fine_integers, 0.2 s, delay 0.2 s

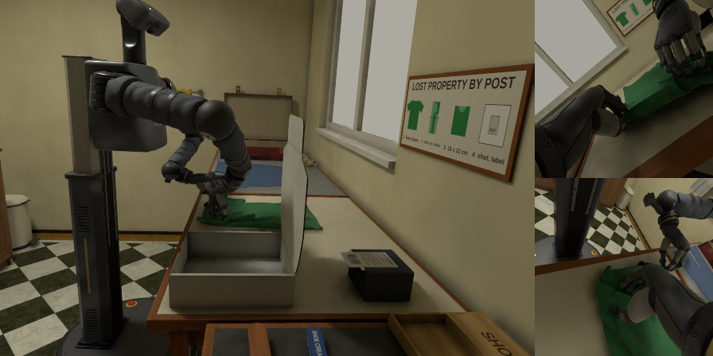R 334 -32 19, 2 -2 -100, -67 74 -3, 37, tips 15 21 124, 21 73 125, 4 73 125, -12 73 122, -28 75 109. L 300 164 30, 59 -7 -80, -80 8 -59, 0, tips 16 -47 121, 22 -59 126, 4 -56 124, -12 -51 121, -28 -53 110. Base. Camera 495 -1186 442, 0 97 -23, 100 1 5
33376,-3183,1902,-11243,29226,-424,3708,1508,2058,12442,2125,7277,12541,409,7253,12533,-1242,7331,12197,-2783,7509,10926,30008,16400,2960,-17730,19644,-6527,0,1635,-4656,12150,2202,-5943,12614,425,-5569,12446,-1214,-5123,12112,-2774,-5348,10957,0,0,0

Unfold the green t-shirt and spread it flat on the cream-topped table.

33525,-3197,1845,-11270,29292,-88,1512,1605,3806,12026,2024,6305,12317,410,6709,12410,-1242,6731,12197,-2783,6909,10926,30012,16388,2965,-17727,19644,-6525,0,1825,-6435,11242,1959,-4205,11935,460,-4991,12158,-1216,-5126,12110,-2769,-5344,10958,23,0,0
